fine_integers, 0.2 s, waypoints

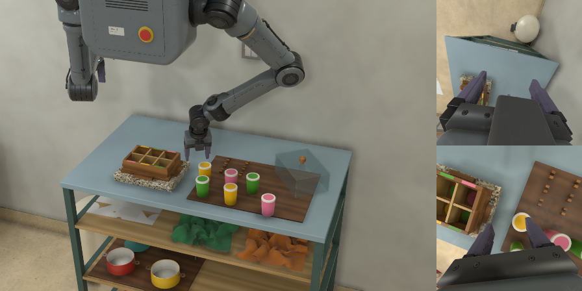R 224 -83 126, 29 17 -94, 51 -86 0, 66. L 386 416 277, 1 -1 -100, 100 3 1, 94. Base. Camera -1598 -791 1288, 82 28 -50, 32 -95 0
22441,-8298,12557,-29081,-7898,-4973,6614,38585,41605,27735,21764,22501,-46,9400,0,0,0

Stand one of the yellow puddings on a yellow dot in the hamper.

22827,-10950,11857,-28585,-9119,-4889,6614,38592,41633,27760,21770,22509,-35,9400,1,18,0
